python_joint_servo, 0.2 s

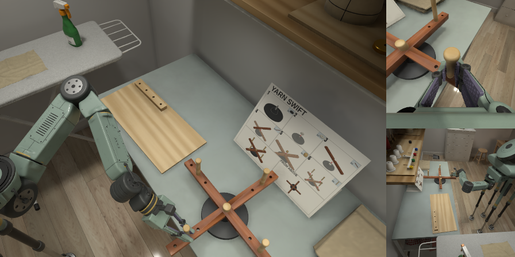R joints -19 106 92 134 124 44 -64, 503 -439 110, 20 -75 -63, -96 -28 3, 15. Torso joints 570. Base. Camera 322 -614 983, 46 39 -80, 65 -76 0
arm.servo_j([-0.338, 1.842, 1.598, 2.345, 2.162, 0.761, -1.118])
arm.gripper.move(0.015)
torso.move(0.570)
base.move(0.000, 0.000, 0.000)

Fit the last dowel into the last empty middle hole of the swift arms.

arm.servo_j([-0.338, 1.847, 1.599, 2.342, 2.155, 0.753, -1.106])
arm.gripper.move(0.000)
